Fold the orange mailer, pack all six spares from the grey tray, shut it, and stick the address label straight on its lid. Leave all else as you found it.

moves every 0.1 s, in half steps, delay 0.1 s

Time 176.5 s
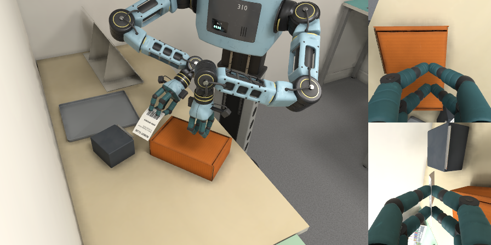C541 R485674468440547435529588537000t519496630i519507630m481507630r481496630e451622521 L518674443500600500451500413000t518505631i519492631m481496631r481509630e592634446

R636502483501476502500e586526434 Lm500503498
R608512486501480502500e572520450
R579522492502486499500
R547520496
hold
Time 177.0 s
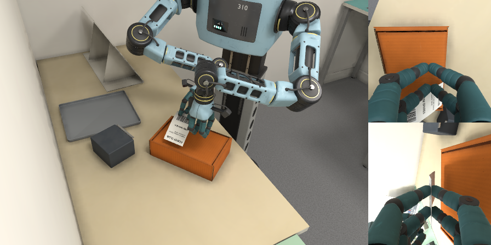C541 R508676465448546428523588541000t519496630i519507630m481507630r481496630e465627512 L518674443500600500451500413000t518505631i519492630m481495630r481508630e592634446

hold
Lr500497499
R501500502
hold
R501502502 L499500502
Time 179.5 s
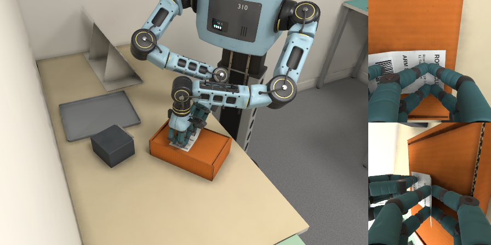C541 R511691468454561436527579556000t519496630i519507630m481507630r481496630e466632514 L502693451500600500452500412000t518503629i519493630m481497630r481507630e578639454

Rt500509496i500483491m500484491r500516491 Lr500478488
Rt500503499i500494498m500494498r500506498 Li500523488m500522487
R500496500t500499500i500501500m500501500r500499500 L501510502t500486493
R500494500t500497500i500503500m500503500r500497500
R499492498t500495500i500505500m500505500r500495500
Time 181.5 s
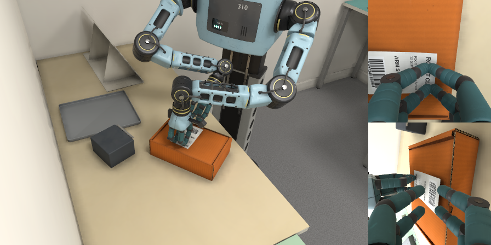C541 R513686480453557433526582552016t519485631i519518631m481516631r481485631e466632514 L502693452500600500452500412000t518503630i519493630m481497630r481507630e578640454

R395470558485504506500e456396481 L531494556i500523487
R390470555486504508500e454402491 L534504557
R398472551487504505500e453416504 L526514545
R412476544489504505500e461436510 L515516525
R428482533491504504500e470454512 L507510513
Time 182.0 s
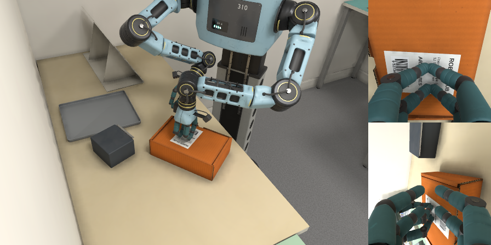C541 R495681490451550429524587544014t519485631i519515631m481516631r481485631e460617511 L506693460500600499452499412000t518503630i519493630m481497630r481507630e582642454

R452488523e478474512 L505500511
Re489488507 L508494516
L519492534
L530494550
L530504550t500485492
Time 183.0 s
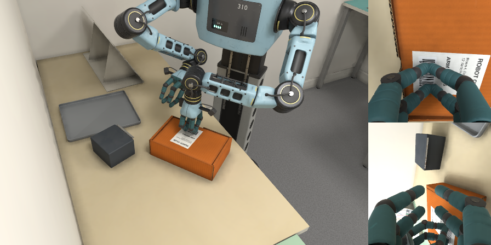C541 R488679493449547428523588541014t519485631i519515631m481516631r481485631e456612513 L511694468500600499452500412000t518503630i519493630m481497630r481507630e586645455

hold
R490496447514500492500t500493500i500506500m500506499r500494500 L506476500t500486492m500522487r500478488
R471490398529500484500t500481500i500518500m500518499r500482500 L513444493t500496496i500512493m500511493r500488493
R424482390547502475500t500480500i500519500m500519500r500481500e400390607 L535412466t500515501i500491500m500488500r500509500e525458460
R382474421556500469500e373410678 L557400440t500525501i500476501m500472501r500524501e550432439
R362470478559500464500e375446725 L573402425i500474501m500472501r500525501e569420432
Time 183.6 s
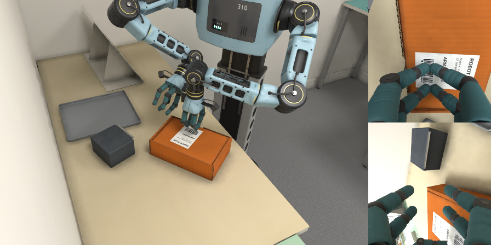C541 R479679479452565441531576557050t519466631i519532631m481533631r481468631e444599524 L515684465500600500452500412014t518516631i519486630m481487631r481514630e589641451

R367470522553498464500e405480731 L577410422t500517500r500519501e576426443
R395474548545498468500e442502699 L571424432i500491500e569434457
R425480555535498474500r500499500e471512650 L561440441e557440466
R457488542525500483500e489510592 L541460460e538456478
Le519472487
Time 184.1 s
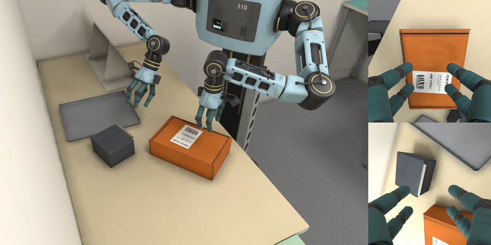C541 R460675485467586462543550576055t519464631i519535631m481535631r481465631e432596556 L526671453499600500452500412049t518533631i519468631m481467631r481533631e600630443

hold
R499498504502500499500 L505498497
hold
hold
L482516511
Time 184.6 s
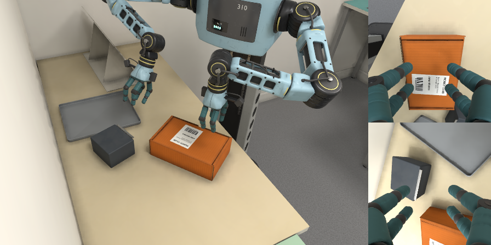C541 R458675487469589466544545578055t519464631i519535631m481535631r481465631e432597562 L528669451500600500452500412050t518533631i519468631m481467631r481533631e603627441

L459534519
L432556532
R500500500 L415568539
L410576544
L414578543
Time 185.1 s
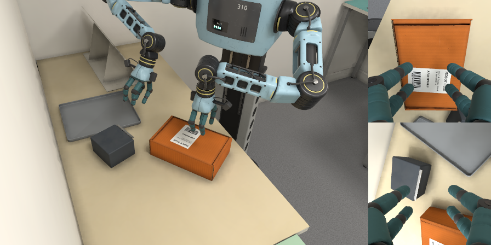C541 R458675487469589466544545578055t519464631i519535631m481535631r481465631e432597562 L518677455501600501452501412050t518533631i519468631m481467631r481533631e595630443

L434578534
L457576524
L478566512
L493552506
L501532502
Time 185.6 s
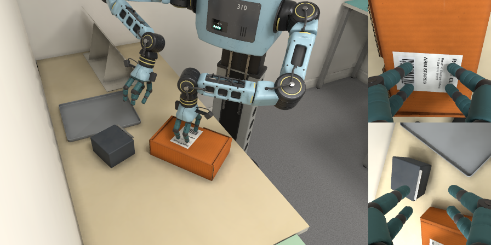C541 R458675487469589466544545578055t519464631i519535631m481535631r481465631e432597562 L507693460501600500452501412050t518533631i519468631m481467631r481533631e583636449

L502518501
hold
hold
Lt500500501
hold
L502508501t501500501r500501501
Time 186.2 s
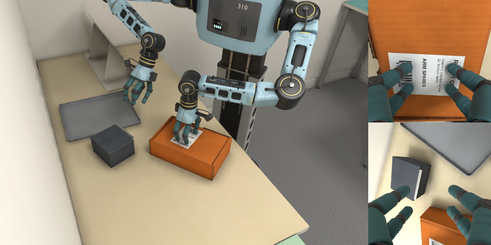C541 R458675488469589465544545578055t519464631i519535631m481535631r481465631e432597562 L507693460499600498452498412050t518533631i519467631m481467631r481532630e583636449

L502492501
L504472501
L517444494t500500501r500501501
L534418487
L562410476t499500500
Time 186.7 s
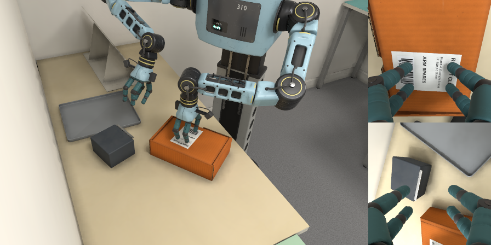C541 R458675487469589466544545578055t519464631i519535631m481535631r481465631e432597562 L508689460500600500452500412050t519533632i519467631m481467631r481534631e583635448

L582414464
L591424460t500500499r500499499
L589434460
L578444465
L563454473
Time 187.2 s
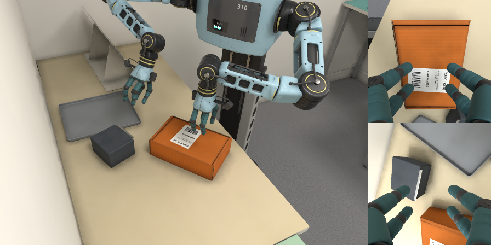C541 R458675487469589466544545578055t519464631i519535631m481535631r481465631e432597562 L524673453499600500452499412050t519533631i519467631m481467631r481533631e599629442

L543470483
hold
hold
hold
L502498501
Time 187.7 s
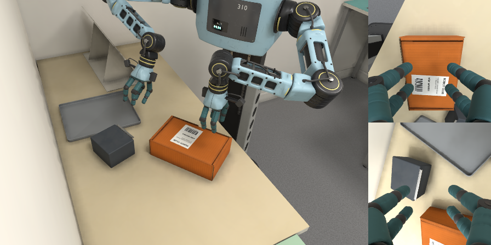C541 R458675487469589466544545578055t519464631i519535631m481535631r481465631e432597562 L529669450500600500452500412050t519533631i519467631m481467631r481533631e604627441

hold
hold
hold
hold
hold
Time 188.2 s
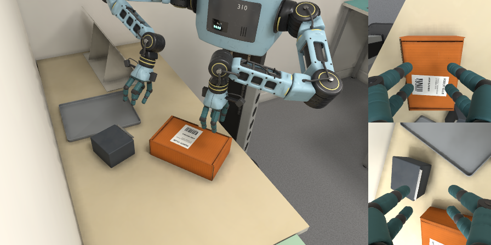C541 R458675487469589466544545578055t519464631i519535631m481535631r481465631e432597562 L529669450500600500452500412050t519533631i519467631m481467631r481533631e604627441

hold
hold
hold
hold
hold
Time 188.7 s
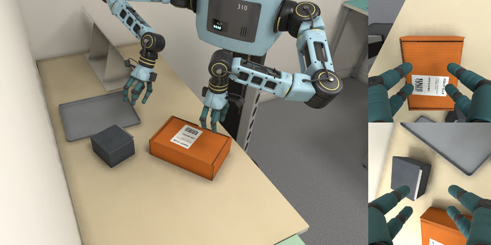C541 R458675487469589466544545578055t519464631i519535631m481535631r481465631e432597562 L529669450500600500452500412050t519533631i519467631m481467631r481533631e604627441

done
